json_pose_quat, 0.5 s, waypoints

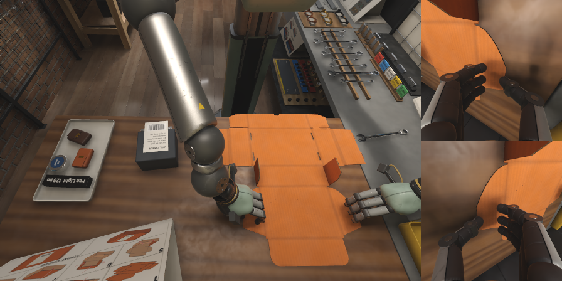R 710 -146 30, 16 48 -86, -3 88 48, 24, tips 0 -24 146, 23 18 147, 0 18 147, -23 18 147. L 723 168 29, 10 -48 -87, 10 88 -47, 23, tips 0 23 145, 23 -18 146, 0 -18 146, -23 -18 146. Base. Camera 814 -270 612, -52 4 -86, 6 100 2
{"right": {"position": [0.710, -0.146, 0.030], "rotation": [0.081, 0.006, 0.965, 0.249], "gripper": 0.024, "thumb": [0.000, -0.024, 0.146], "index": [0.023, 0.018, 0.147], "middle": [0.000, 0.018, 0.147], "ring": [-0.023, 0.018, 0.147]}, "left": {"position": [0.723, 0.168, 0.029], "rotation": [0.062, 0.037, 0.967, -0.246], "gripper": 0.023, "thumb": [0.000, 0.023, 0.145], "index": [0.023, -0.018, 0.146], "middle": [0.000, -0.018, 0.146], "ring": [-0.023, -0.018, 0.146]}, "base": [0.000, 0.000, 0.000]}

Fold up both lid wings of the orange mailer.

{"right": {"position": [0.708, -0.138, 0.029], "rotation": [0.078, 0.004, 0.964, 0.255], "gripper": 0.010, "thumb": [0.000, -0.016, 0.145], "ring": [-0.023, 0.018, 0.146]}, "left": {"position": [0.721, 0.159, 0.028], "rotation": [0.059, 0.039, 0.965, -0.252], "gripper": 0.009, "thumb": [0.000, 0.017, 0.145], "index": [0.023, -0.017, 0.146]}}
